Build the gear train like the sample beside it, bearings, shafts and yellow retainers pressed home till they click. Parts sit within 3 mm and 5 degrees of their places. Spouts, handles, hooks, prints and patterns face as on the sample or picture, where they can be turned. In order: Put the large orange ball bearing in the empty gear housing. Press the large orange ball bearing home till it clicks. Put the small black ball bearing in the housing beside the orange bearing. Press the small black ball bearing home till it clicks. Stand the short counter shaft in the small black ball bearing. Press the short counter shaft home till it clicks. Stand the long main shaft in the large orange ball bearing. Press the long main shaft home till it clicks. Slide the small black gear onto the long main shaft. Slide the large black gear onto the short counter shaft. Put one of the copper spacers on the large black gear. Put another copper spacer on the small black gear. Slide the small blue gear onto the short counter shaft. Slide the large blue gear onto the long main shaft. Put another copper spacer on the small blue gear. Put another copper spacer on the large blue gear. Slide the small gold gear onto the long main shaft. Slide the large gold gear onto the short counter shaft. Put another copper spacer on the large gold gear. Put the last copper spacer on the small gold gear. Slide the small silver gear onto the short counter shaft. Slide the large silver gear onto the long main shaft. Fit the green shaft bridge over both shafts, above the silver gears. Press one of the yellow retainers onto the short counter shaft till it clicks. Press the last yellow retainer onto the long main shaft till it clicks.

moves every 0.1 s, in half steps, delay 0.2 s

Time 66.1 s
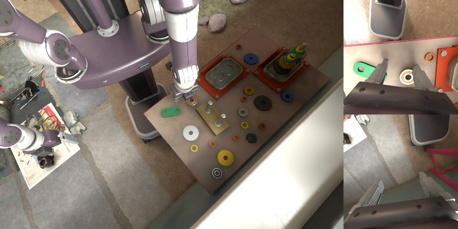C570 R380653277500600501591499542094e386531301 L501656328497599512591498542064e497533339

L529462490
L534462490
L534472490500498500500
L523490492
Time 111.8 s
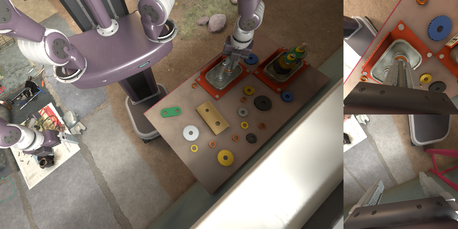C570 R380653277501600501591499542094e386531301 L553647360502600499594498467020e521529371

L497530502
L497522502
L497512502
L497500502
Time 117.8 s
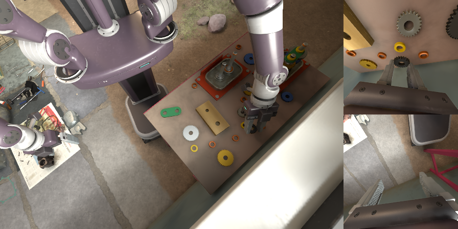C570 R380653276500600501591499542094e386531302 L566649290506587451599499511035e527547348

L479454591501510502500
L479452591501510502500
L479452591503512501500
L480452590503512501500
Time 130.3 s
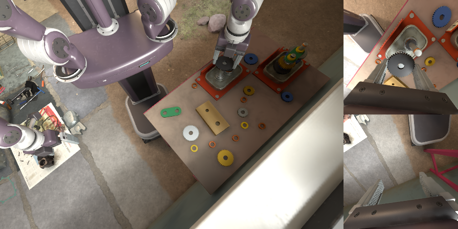C570 R380653277500600501591499542094e386531302 L543630351500600500594500467066e503520372

L499548503
L499558503
L498556501
L498546501
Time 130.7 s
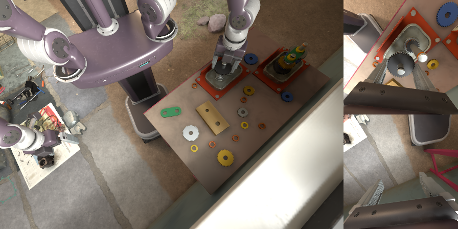C570 R380653277500600501591499542094e386531302 L543639351500600500594500467066e508523370

L498530501
L499516503
L499506503
L498500501
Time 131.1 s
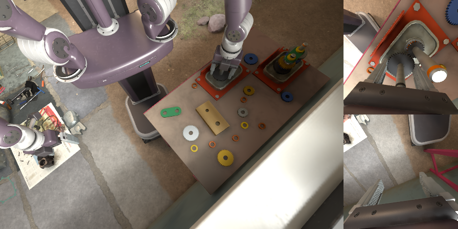C570 R380653276500600501591499542094e386531302 L543648351500600500594500467066e515529366

hold
hold
L498498501500500500513
hold
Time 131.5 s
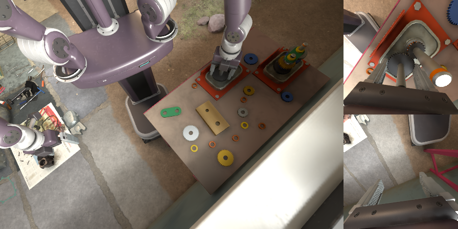C570 R380653277500600501591499542094e386531302 L543649351500600500594500467066e515530365

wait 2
L501498502
L500488500
L497476495502500499500
L485470477509502496500
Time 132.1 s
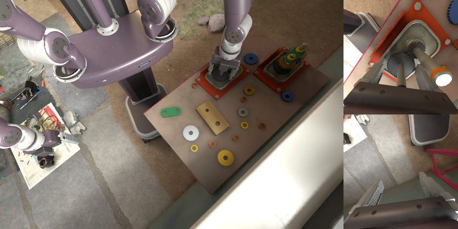C570 R380653277500600501591499542094e386531302 L543649351500600500594500467079e515530366

L470472455517506493500
L454488442521508491500
L442504445523508492500
L428512478523506492500
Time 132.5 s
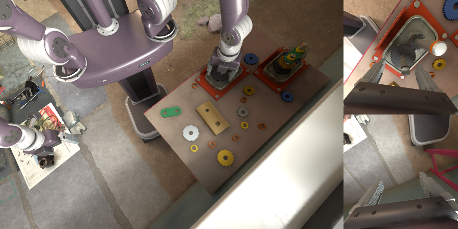C570 R380653277500600501591499542094e386531302 L539643345504600507594499465079e509527363

L419514515522506490500
L428514536519506492500
L443516537516506495500
L467516526512504497500
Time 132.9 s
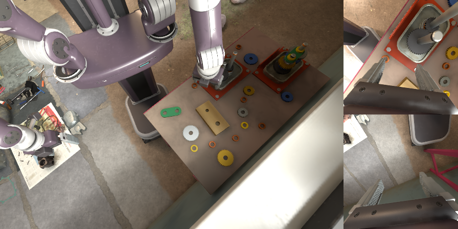C570 R380653276500600501591499542094e386531302 L524645340513596524592498460079e500529353

L484516515509502499500
hold
hold
L499500503
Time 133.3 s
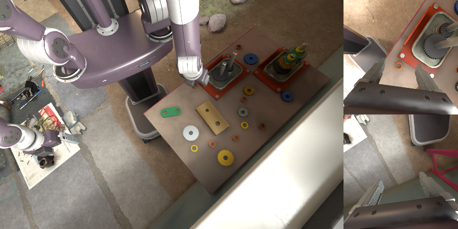C570 R380653276500600501591499542094e386531302 L516649345517593533590498457079e496531350

hold
L499502503500500500464
L501512502
L501522502
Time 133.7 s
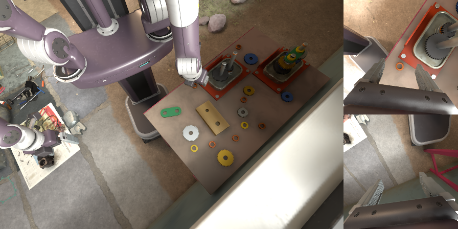C570 R380653276500600501591499542094e386531302 L516649345517593533590499457079e496532349

L499530503
L499532503
L501524502
L501514502
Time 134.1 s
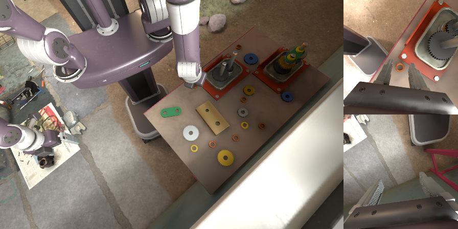C570 R380653276500600501591499542094e386531302 L516654345517593533590499457043e497535346

hold
L499500503
hold
hold
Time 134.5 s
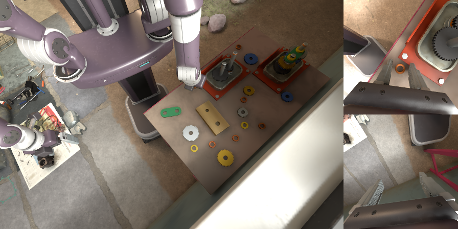C570 R380653276500600501591499542094e386531302 L516658345517593533590499457043e498538344

hold
hold
L501500502
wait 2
L501500502498498501460
L501500502498498501460
L501500502500500500475
hold
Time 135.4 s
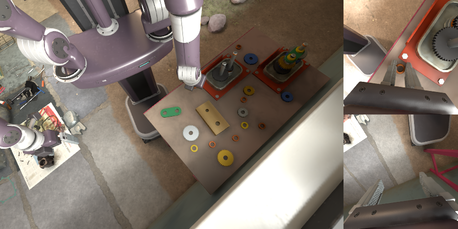C570 R380653276500600501591499542094e386531302 L516658345517593533591499458024e498538344

L499494503
L499484503
L502464503
L507440503500502500500
L512424504500504500500
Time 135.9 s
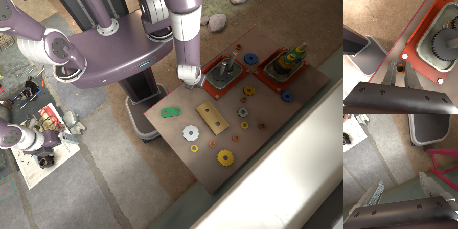C570 R380653276500600501591499542094e386531302 L516656345517593533590499457024e498537345

L522416507500504500500
L534418511502504499500
L550426515
L564438517502504499500
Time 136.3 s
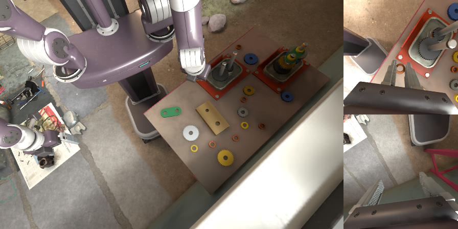C570 R380653276500600501591499542094e386531302 L519641346518593531589498455024e495526356

L576454521
L576468521502504499500
L568480520
L553490515
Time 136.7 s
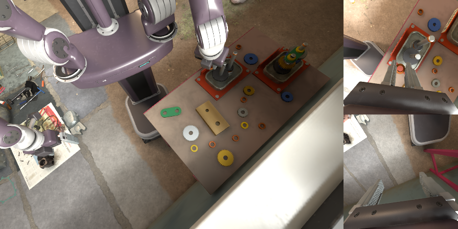C570 R380653277500600501591499542094e386531302 L532627350518593532588499453024e495520366

L533502510502502499500
L516504506
L505502504
hold
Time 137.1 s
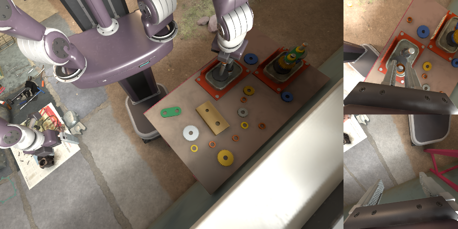C570 R380653277500600501591499542094e386531302 L543625353519593532588499452024e500520366

hold
L500506500499500498500
L500514500
L500514500
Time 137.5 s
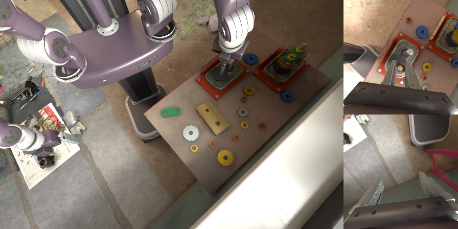C570 R380653277500600501591499542094e386531302 L544626353519593532587499451024e500520366

L501510502
L501508502
L498506501
hold
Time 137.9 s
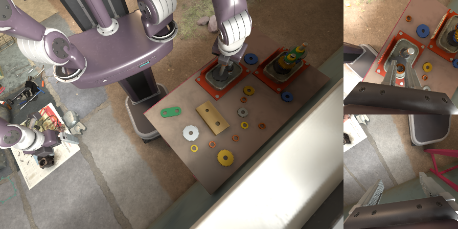C570 R380653276500600501591499542094e386531302 L544628353520593532587498451024e501522364

L501504502
hold
hold
L499512503
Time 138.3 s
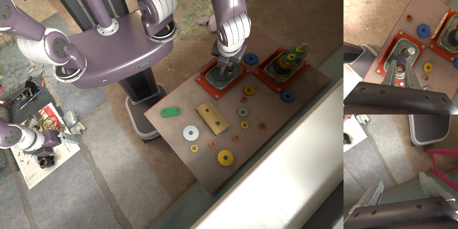C570 R380653276500600501591499542094e386531302 L544629353520593532587498451024e502522364

L501528502
L500544500
L500554500
L501552502
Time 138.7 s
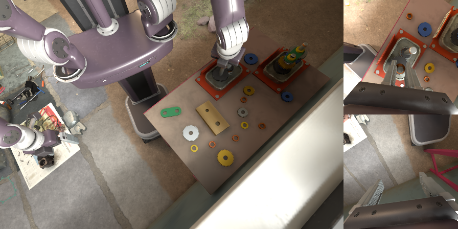C570 R380653277500600501591499542094e386531302 L544634353519593532587498451024e503524362

L499542503
L498528501
L500516500
L501506502
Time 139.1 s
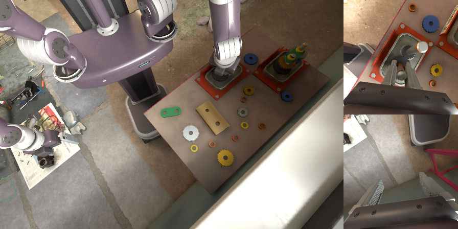C570 R380653276500600501591499542094e386531302 L544645353520593532587499451024e509530357

hold
hold
L499500503502500499518
hold
hold
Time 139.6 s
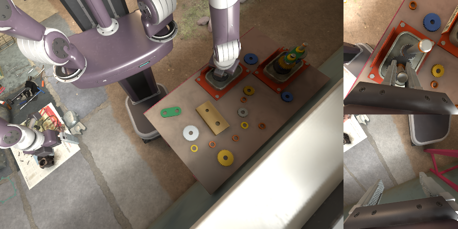C570 R380653276500600501591499542094e386531302 L544646353520593532587498451024e510531356

L500498500
L500492500
L498480501
L498462501494498502500
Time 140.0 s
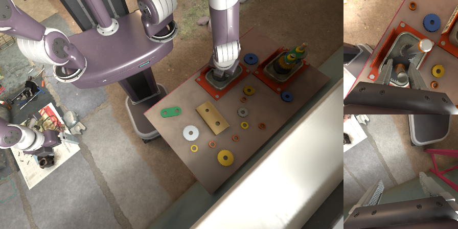C570 R380653276500600501591499542094e386531302 L544646353520592533587498451042e510532356

L499440498487492506500
L499428488481486510500
L501424473476482511500
L506444451474482512500
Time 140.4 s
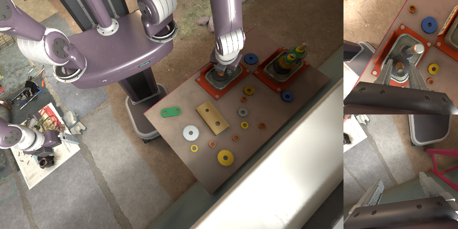C570 R380653276500600501591499542094e386531302 L544638352518594529589498454042e506526361

L511478426474482512500
L514506412473480510500
L514522409472480509500
L518530411471480507500
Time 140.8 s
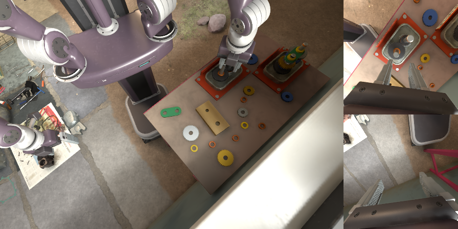C570 R380653277500600501591499542094e386531302 L545627342507599512594498466042e504520365

L522532414471480507500
L531534420470482505500
L543534424469482504500
L555534430469486504500
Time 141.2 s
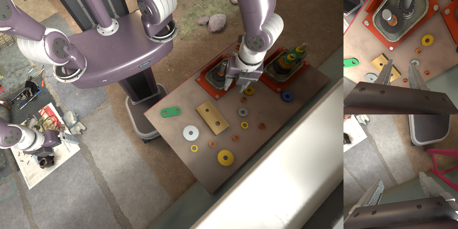C570 R380653276500600501591499542094e386531302 L549632322500600493598499481042e512526358

L566534437468492502500
L575534443472496502500
L578534448481500500500
L573532454490500499500
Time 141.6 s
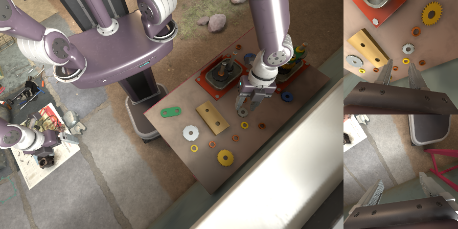C570 R380653276500600501591499542094e386531302 L560640306498596471600499491042e523536353

L564528463
L549520472
L529512483
L514506493
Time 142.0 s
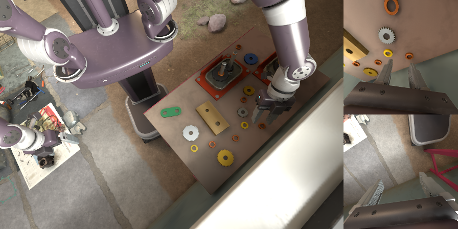C570 R380653276500600501591499542094e386531302 L576647296497593463600500490042e534549348

L504502499
hold
L500498500
hold
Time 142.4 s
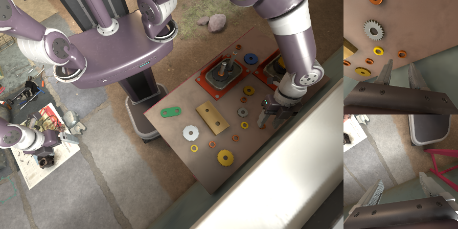C570 R380653277500600501591499542094e386531302 L580649293497593463600499491042e536554346

L498506501
L498516501498500501500
L498526501
L498532501
L498528501
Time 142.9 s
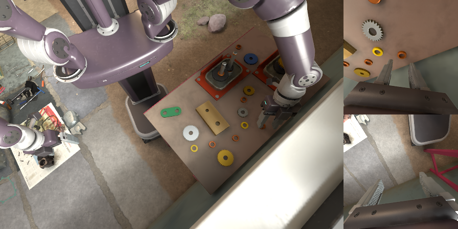C570 R380653276500600501591499542094e386531302 L580651293497593462600499491042e537555346

L500518500
L498508501
hold
hold
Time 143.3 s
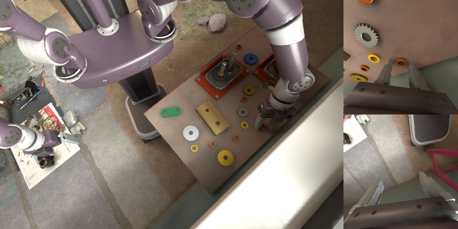C570 R380653276500600501591499542094e386531302 L580657293497592462600500491042e539559345

hold
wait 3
L497496499
hold
hold
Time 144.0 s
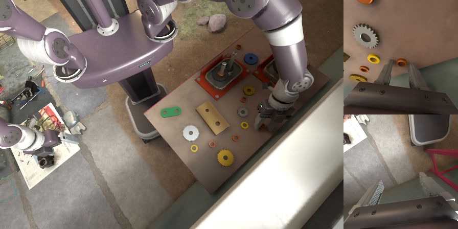C570 R380653276500600501591499542094e386531302 L580657293497592462600500491042e539559345

hold
L499498503500500500460
L499498503500500500460
L498498501500500500464
hold
